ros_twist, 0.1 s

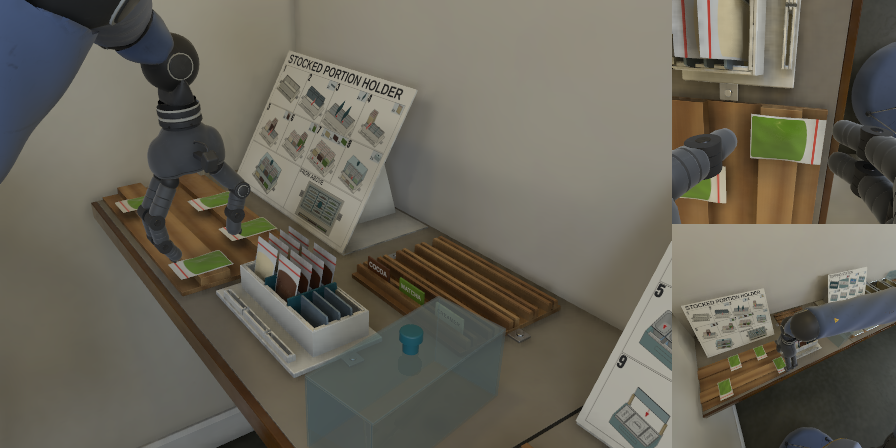R 604 11 79, 7 1 -100, -100 -6 -7, 82, tips 0 -53 176, 15 51 178, -15 52 178. Base. Camera 343 -853 518, 45 78 -44, 86 -50 -1

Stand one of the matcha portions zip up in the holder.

twist: {linear: {x: -0.017, y: 0.033, z: -0.026}, angular: {x: 0.00, y: 0.00, z: 0.00}}
gripper: {position: 0.083}
thumb: {thumb_x: 0.000, thumb_y: 0.000, thumb_z: 0.000}
index: {index_x: 0.000, index_y: 0.000, index_z: 0.000}
middle: {middle_x: 0.000, middle_y: 0.000, middle_z: 0.000}
cmd_vel: {linear: {x: 0.000, y: 0.000}, angular: {z: 0.00}}
